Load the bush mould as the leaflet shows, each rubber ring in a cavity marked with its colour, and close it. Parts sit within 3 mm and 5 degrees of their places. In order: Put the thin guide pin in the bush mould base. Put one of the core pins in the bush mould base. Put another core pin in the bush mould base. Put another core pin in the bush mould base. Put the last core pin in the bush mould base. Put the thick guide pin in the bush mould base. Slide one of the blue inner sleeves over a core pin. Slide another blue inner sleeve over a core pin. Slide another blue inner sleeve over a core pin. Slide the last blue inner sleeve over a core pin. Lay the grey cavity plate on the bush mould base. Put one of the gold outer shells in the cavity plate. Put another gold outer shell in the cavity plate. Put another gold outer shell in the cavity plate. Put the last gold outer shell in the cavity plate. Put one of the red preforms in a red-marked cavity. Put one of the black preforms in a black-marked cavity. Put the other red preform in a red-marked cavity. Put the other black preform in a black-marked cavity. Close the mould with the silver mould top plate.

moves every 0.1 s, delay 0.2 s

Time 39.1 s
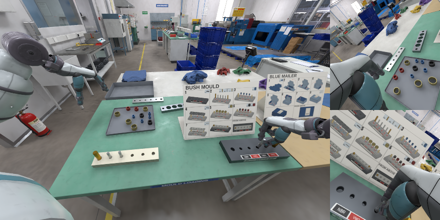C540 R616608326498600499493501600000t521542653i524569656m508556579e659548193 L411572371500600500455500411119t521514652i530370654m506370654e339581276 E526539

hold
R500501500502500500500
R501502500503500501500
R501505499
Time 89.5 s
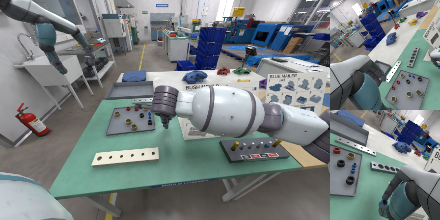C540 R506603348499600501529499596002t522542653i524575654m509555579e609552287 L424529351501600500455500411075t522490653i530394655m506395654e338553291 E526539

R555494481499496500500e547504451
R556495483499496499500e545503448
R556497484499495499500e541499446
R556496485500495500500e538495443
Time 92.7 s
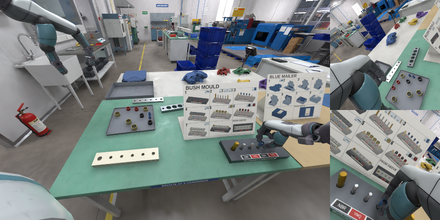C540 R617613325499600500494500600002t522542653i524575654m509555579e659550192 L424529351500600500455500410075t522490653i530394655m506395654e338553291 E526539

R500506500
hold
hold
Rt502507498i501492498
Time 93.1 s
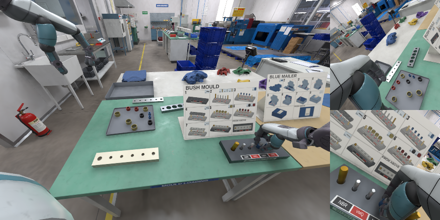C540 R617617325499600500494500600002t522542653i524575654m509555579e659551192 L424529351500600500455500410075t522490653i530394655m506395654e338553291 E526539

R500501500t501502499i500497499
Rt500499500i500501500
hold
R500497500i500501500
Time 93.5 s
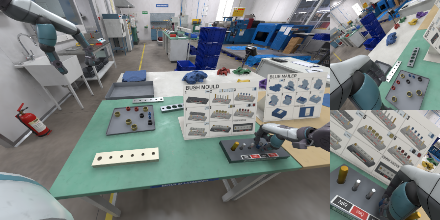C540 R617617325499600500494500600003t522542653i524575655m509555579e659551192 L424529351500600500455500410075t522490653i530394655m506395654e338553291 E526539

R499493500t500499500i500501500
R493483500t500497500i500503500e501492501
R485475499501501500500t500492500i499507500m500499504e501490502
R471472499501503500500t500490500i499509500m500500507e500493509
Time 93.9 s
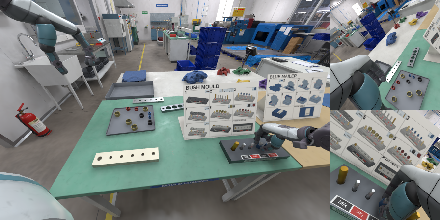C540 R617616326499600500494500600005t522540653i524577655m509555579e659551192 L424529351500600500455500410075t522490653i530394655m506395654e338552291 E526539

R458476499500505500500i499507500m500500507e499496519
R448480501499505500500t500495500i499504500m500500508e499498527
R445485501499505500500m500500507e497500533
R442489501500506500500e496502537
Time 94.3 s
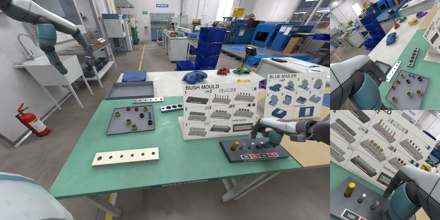C540 R606606325499600501497499600019t522531653i523585655m509555585e659548196 L424529351500600500455500410075t522490653i530394655m506395654e338552292 E526539

R442492501500506500500e493503543
R441495502500506500500e491505548
R442496504500506500500e487505553
R442498505500506500500e483505557
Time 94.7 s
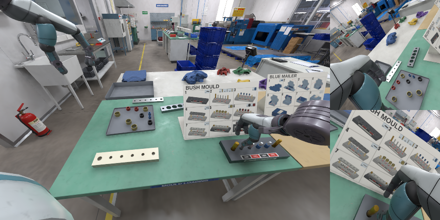C540 R584601326499600500506500600021t521529653i522587655m509555592e657549210 L424529351500600500455500410075t522490653i530394655m506395654e338552291 E526539

R442498506500505500500e478506560
R441500507499505500500e474506563
R442501509499506500500e470505564
R443502512500506500500e465505563
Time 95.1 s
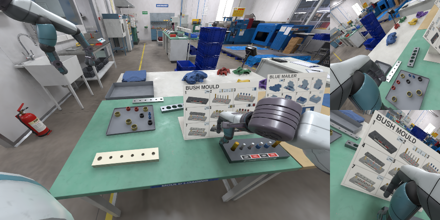C540 R561600328500600501514499599021t521529653i522587655m509555592e651551232 L424529352500600500455500410075t522490653i530394655m506395654e338552291 E526539

R443503513500506500500e461507561
R444504516500505500500e456507559
R445505518500506500500e453507556
R446506522500506500500e451507552
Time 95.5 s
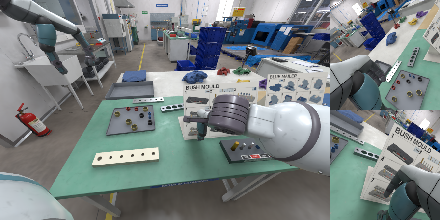C540 R537601332499600500522500597021t521529653i522587655m509555592e638553258 L424529351500600500455500410075t522490653i530394655m506395654e338552291 E526539

R448506525500506500500e449507547
R450507528500505500500e449506542
R452508531501505500500e448504538
R455510534501505500500
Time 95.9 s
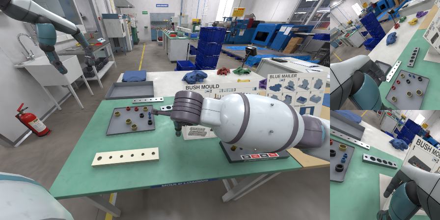C540 R516603341500600500530501595022t521529653i522587655m509555592e618556280 L424529351500600500455500410075t522490653i530394655m506395654e338552291 E526539

R458510537501506500500
R460510540501506500500e450505526
R462511542501505500500e451502523
R465511545501505500500e453502519
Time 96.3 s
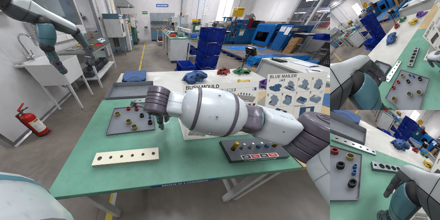C540 R498606355500600500538500593022t521529653i522587655m509555592e598559294 L424529351500600500455500410075t522490653i530394655m506395654e338552291 E526539

R468512545501505500500e454503516
R473512543501504500500e458503513
R479513538501504500500e465504509
R486512529e474504506
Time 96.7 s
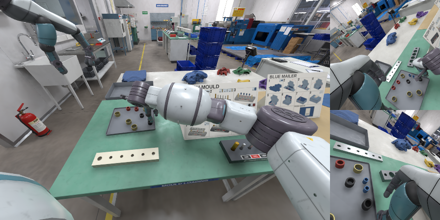C540 R483611372500600499545500589022t521529653i522587655m509555592e577560303 L424529351500600500455500410075t522490653i530394655m506395654e338552291 E526539

R492511519502502501500e484504503
R497507510
hold
hold
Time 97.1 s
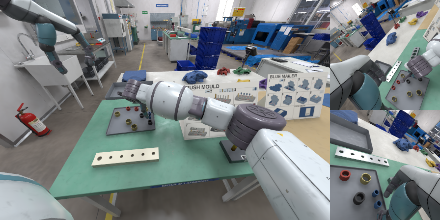C540 R476616384500600499548500587022t521529653i522587655m509555592e565561306 L424529351500600500455500410075t522490653i530394655m506395654e338552291 E526539

hold
hold
R500507500t500503500i500497500
R501514501t500506500i501493500
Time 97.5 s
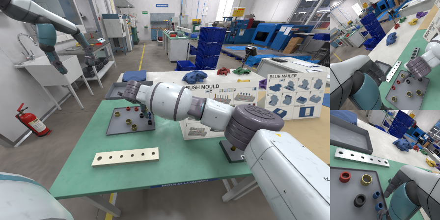C540 R476616385500600501549500587022t521529653i522587655m509555592e565561306 L424529351500600500455500410075t522490653i530394655m506395654e338552291 E526539

R501517501t500510500i501490500
R501514501t500510500i501489500
R500509500t500510500i501495500
Rt500502500i501495500
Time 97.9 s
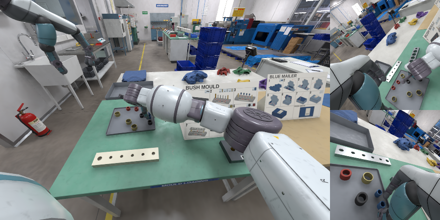C540 R476621386500600501549500587013t522534653i523581655m509555592e565564305 L424529351500600500455500410075t522490653i530394655m506395654e338552291 E526539

Rt500499500i500498500
Rt501502499i501493498m500500499
Rt501508498i501490497m500499496
R500500500t501511497i502490497
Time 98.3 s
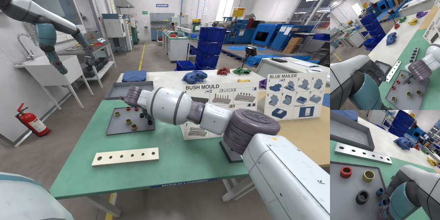C540 R476623386500600501549500587005t521540653i524576655m509555592e564565305 L424529351500600500455500410075t522490653i530394655m506395654e338552291 E526539

R500496500t501512497i502490497m500500496
R501491498m500500496
R504484493500499500500i501489497m500500496e509489500
R510478485500498500500m500500496
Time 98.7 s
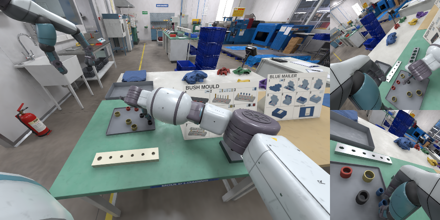C540 R476622386500600501549500587003t521540653i525573655m509554588e564565305 L424529351500600500455500410075t522490653i530394655m506395654e338552291 E526539

R518475475500498500500
R526477465499497500500m500500496
R532481460499496500500e545493487
R535484458499496500500e548492484
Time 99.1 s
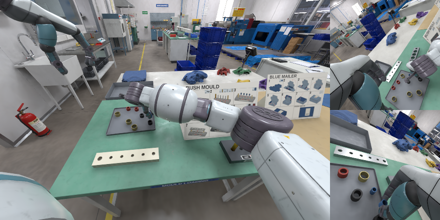C540 R480615380500600501547499588003t521540653i524573655m509554583e572561304 L424529352500600500455500410075t522490653i530394655m506395654e338553291 E526539

R538486459499496500500t502511497m500501498e549493481
R539487460499496500500e548495478
R542488462499495499500e549495475
R544489464499495499500e549494472
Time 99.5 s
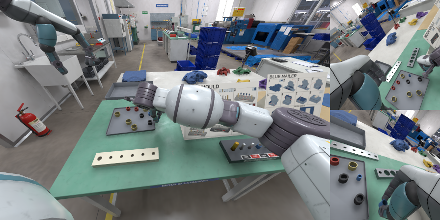C540 R493608364499600501542499591003t521540653i524573655m509555580e590559298 L424529351500600500455500411075t522490653i530394655m506395654e338553291 E526539

R546490467498495500500e550494468
R548491469498495500500e550494464
R550492471499494500500e551495458
R551493474499494500500e550494454
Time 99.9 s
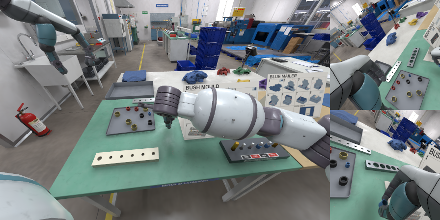C540 R510603349500600501536499593003t522540653i524573655m509555579e610556286 L424529351501600500455500411075t522490653i530394655m506395654e338553291 E526539

R553493477499494500500e547492451
R554495480499494500500e546492447
R555496482499494500500e544493443
R556496485500494500500e540492440
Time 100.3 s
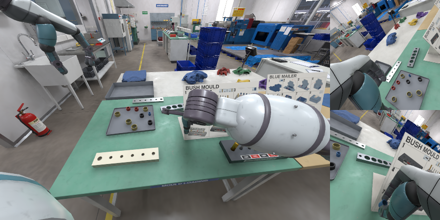C540 R527601339499600501529499596003t522540653i524573655m509555579e630554268 L424529352501600500455500411075t522490653i530394655m506395654e338553291 E526539

R556496487500493500500
R557497489499493500500
R557498491499493500500
R557500493500493500500e522493440
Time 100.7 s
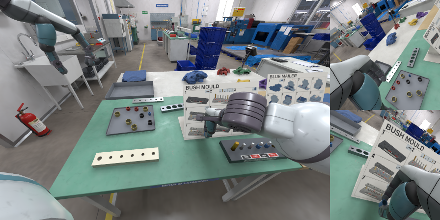C540 R549599332499600501520500598003t522540653i524573655m509555579e646551244 L424529351501600500455500411075t522490653i530394655m506395654e338553291 E526539

R557501494500492500500e517492444
R557502495500492500500e514493446
R557504495500492500500e511495449
R557505496500493500500
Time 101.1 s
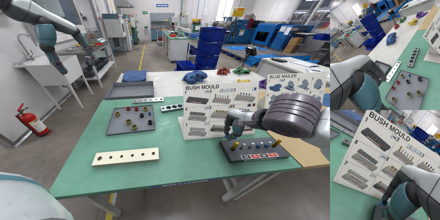C540 R575598328500600500508500600003t522540653i524573655m509555579e655549219 L424529352500600500455500411075t522490653i530394655m506395654e338553291 E526539

R551509496500493500500
R543511497500494500500
R530514498500496500500
R518513499500498500500
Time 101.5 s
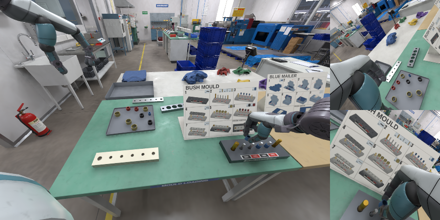C540 R597600326499600500498500600003t522540653i524573655m509555579e658548201 L424529351500600500455500411075t522490653i530394655m506395654e338553291 E526539

R507510500500499500500
hold
hold
R500499500
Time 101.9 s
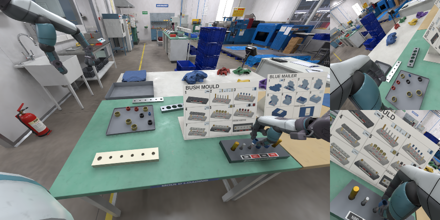C540 R605605325499600500493500600003t522540653i524573655m509555579e659549195 L424529351500600500455500410075t522490653i530394655m506395654e338552291 E526539

hold
hold
R500502501
R501504502501500501500
R501507501
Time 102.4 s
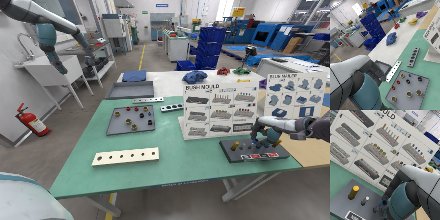C540 R606605325499600500493500600003t522540653i524573655m509555579e659549195 L424529351500600500455500410075t522490653i530394655m506395654e338552291 E526539

R501509500
R500512500
R500514500e500501500
R500515500
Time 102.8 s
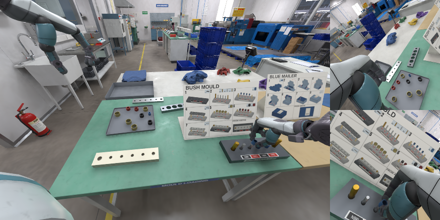C540 R606608325498600501493499600003t522540653i524573655m509555579e659550195 L424529351500600500455500410075t522490653i530394655m506395654e338552291 E526539

R500515500
R500515500
R500511500
R500506500
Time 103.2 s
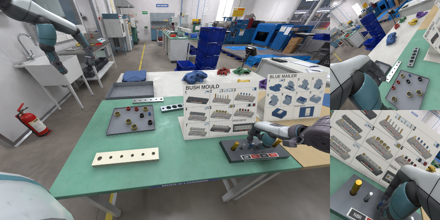C540 R606615325498600500493500600003t522540653i524573655m509555579e659551195 L424529351500600500455500410075t522490653i530394655m506395654e338552291 E526539

hold
hold
hold
R500501500t502506499i501495499
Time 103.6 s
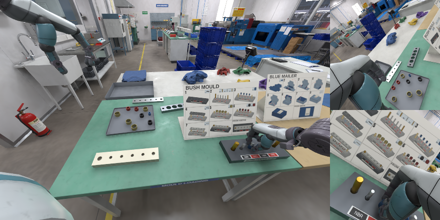C540 R606617325498600501493499600003t522540653i524573655m509555579e658552195 L424529351500600500455500410075t522490653i530394655m506395654e338552291 E526539

Rt500499500i500499500
Ri500501500
hold
R500497500t500500499i500501500
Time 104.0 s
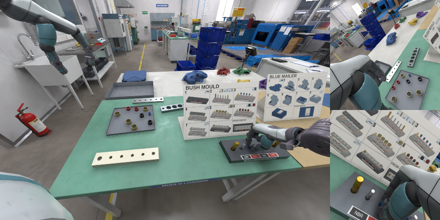C540 R606617325498600501493499600005t522539653i524574655m509555579e658552195 L424529351500600500455500410075t522490653i530394655m506395654e338552291 E526539

R499493500t500499500i500501500
R495483500t500495500i499505499m500500501
R489473500t500491500i499510499m500499506
R477468500t500490500i499512499m500499505
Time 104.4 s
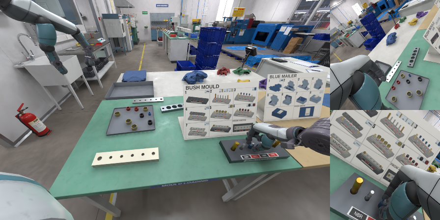C540 R606615325498600501493499600007t522538653i524575655m509555579e658552195 L424529351500600500455500410075t522490653i530394655m506395654e338552291 E526539

R463469500t500494500i499508500m499499509e499491520
R452476501t500498500m499500508e498493528
R447481502m500500507e497496533
R444488502m500500503e494502539
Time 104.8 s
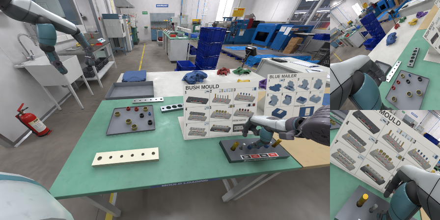C540 R595603325498600501493499600021t521528653i523587654m509554587e658549199 L424529351500600500455500410075t522490653i530394655m506395654e338552292 E526539

R443491503500501500500m500500502e491502545
R443495505e489503548
R443497506e486503551
R443499508e482505554
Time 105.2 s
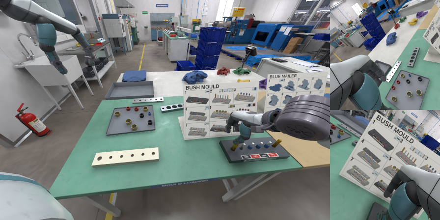C540 R573598327499600501494499600022t521529653i522587655m509554592e656549214 L424529351500600500455500410075t522490653i530394655m506395654e338552291 E526539

R443501510e478506556
R444502512e473507557
R445504514500501500500e470506557
R446506516e468506555
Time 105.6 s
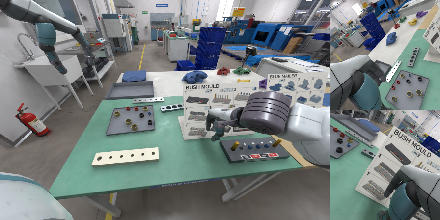C540 R550598330499600501494499600022t521529653i522587655m508554593e650551236 L424528351500600500455500410075t522490653i530394655m506395654e338552291 E526539

R446506518e464506554
R447506522e460507552
R449507524e459507548
R451509528500501500500e458507545
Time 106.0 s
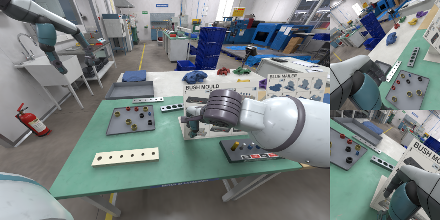C540 R528600337499600500495500600022t521529653i522587655m508554593e637553259 L424529351500600500455500410075t522490653i530394655m506395654e338552291 E526539

R453509530e457507541
R455510533e457508537
R457510535e456505534
R460511538
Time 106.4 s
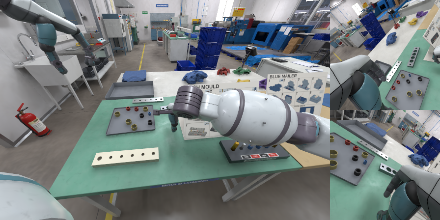C540 R509604349500600500496500600022t521529653i522587655m508554593e620556278 L424529351500600500455500410075t522490653i530394655m506395654e338552291 E526539

R462510540501501500500
R464511542e457506525
R466512544e457503523
R469512546e458503520
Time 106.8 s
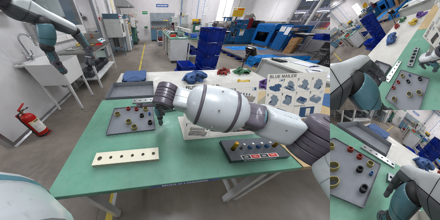C540 R492608364500600499497501600022t521529653i522587655m508554593e603558291 L424529351500600500455500410075t522490653i530394655m506395654e338552291 E526539

R472512547e459504517
R476511544e461504515
R480511539e466504512
R486510529502501500500
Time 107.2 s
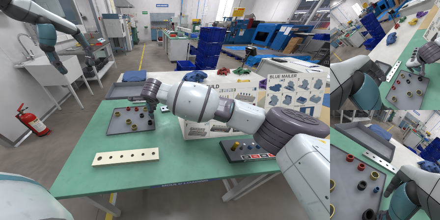C540 R481612380500600499497501600022t521529653i522587655m508554593e585559300 L424529351500600500455500410075t522490653i530394655m506395654e338552291 E526539

R492509520
R497505510
hold
R501500501
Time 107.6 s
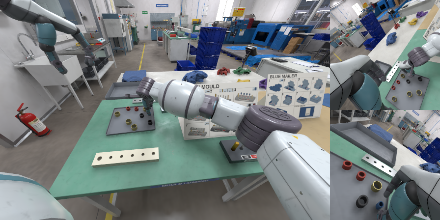C540 R474616393500600500498500600022t521529653i522587655m508554593e573560304 L424529351500600500455500410075t522490653i530394655m506395654e338552291 E526539

hold
hold
R500504500499500500500t500503500i500497500
R501507501t500506500i501494500
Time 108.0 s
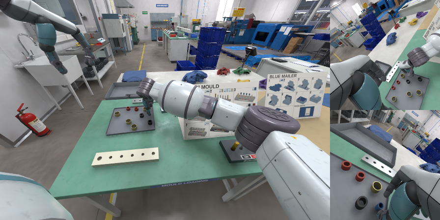C540 R474617394500600501498499600022t521529653i522587655m508554593e573561304 L424529351500600500455500410075t522490653i530394655m506395654e338552291 E526539

R501509501t500509500i501491500
R500508501t500510500i501490500
R500510500t500510500i501490500
R500511500t500500499i500498500
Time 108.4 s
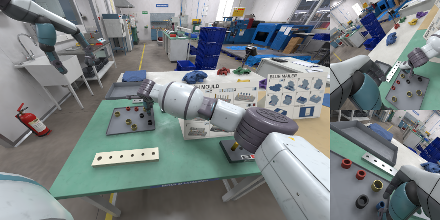C540 R475619394500600500498500600011t522536653i523580655m508554593e572562304 L424529351500600500455500410075t522490653i530394655m506395654e338552291 E526539

R500508500t500504499i500495499m500500498
Rt501508498i502491497m500499496
Rt501510498i502490497
Rt501511497i502490497m500500496
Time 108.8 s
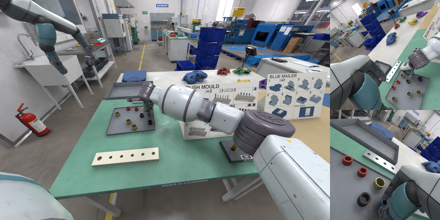C540 R474623394500600500498500600005t522539652i524575655m508554593e572565303 L424529351500600500455500410075t522490653i530394655m506395654e338552291 E526539

Rm500500496
Rm500500496
R500496500i501490497m500500496
R501492499
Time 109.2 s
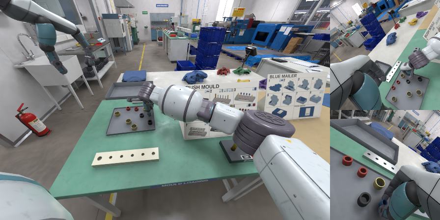C540 R474623394500600500498500600002t521541652i525574654m509554587e572565303 L424529351500600500455500410075t522490653i530394655m506395654e338552291 E526539

R504486491m500500496e511492498
R508483480e520490496
R515481468m500501497e530490492
R521482460500499500500e537493488
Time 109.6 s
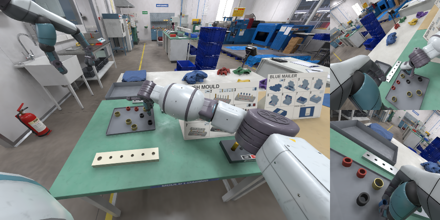C540 R475619392500600500498500600002t521542652i524574654m509554582e573563303 L424529351500600500455500410075t522490653i530394655m506395654e338552291 E526539

R525483455e541494485
R528485454t502510498m500501498e542495483
R532486455e542495481
R535486458e543494478
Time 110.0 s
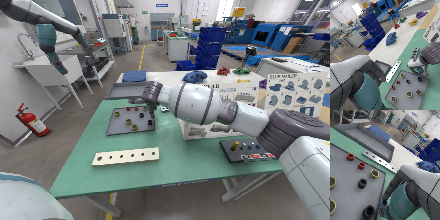C540 R483612376500600501497499600002t521542652i524574654m509555580e587560299 L424529351500600500455500411075t522490653i530394655m506395654e338553291 E526539

R537487460498499500500e542493476
R540488462e543493473
R543489465e544493470
R546489467e545493466
